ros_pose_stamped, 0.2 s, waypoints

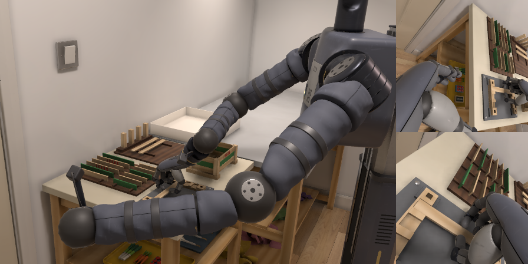R 506 -18 13, 5 0 -100, 93 -36 5, 6, tips 18 32 106, 18 61 108, 6 45 63, -10 42 56, -22 41 51. L 567 279 112, -50 -83 -26, -81 33 49, 96, tips 15 12 123, 21 -106 124, 4 -106 125, -13 -107 122, -28 -104 102. Camera 314 1068 609, 9 -94 -34, -99 -11 4
right_pose: {position: {x: 0.5058, y: -0.0178, z: 0.0127}, orientation: {x: 0.823, y: 0.567, z: 0.020, w: 0.016}}
right_gripper: {position: 0.0057}
right_thumb: {thumb_x: 0.0177, thumb_y: 0.0320, thumb_z: 0.1064}
right_index: {index_x: 0.0182, index_y: 0.0606, index_z: 0.1082}
right_middle: {middle_x: 0.0063, middle_y: 0.0447, middle_z: 0.0630}
right_ring: {ring_x: -0.0104, ring_y: 0.0418, ring_z: 0.0560}
right_little: {little_x: -0.0219, little_y: 0.0412, little_z: 0.0508}
left_pose: {position: {x: 0.5665, y: 0.2791, z: 0.1121}, orientation: {x: 0.558, y: -0.564, z: 0.151, w: 0.590}}
left_gripper: {position: 0.0960}
left_thumb: {thumb_x: 0.0151, thumb_y: 0.0120, thumb_z: 0.1231}
left_index: {index_x: 0.0211, index_y: -0.1057, index_z: 0.1242}
left_middle: {middle_x: 0.0040, middle_y: -0.1062, middle_z: 0.1253}
left_ring: {ring_x: -0.0125, ring_y: -0.1069, ring_z: 0.1215}
left_little: {little_x: -0.0281, little_y: -0.1044, little_z: 0.1022}

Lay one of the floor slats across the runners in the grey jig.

right_pose: {position: {x: 0.5058, y: -0.0181, z: 0.0117}, orientation: {x: 0.823, y: 0.568, z: 0.015, w: 0.005}}
right_gripper: {position: 0.0000}
right_thumb: {thumb_x: 0.0184, thumb_y: 0.0352, thumb_z: 0.1045}
right_index: {index_x: 0.0192, index_y: 0.0544, index_z: 0.1052}
right_middle: {middle_x: 0.0063, middle_y: 0.0448, middle_z: 0.0629}
right_ring: {ring_x: -0.0106, ring_y: 0.0421, ring_z: 0.0558}
right_little: {little_x: -0.0212, little_y: 0.0404, little_z: 0.0514}
left_pose: {position: {x: 0.5666, y: 0.2794, z: 0.1119}, orientation: {x: 0.558, y: -0.564, z: 0.151, w: 0.590}}
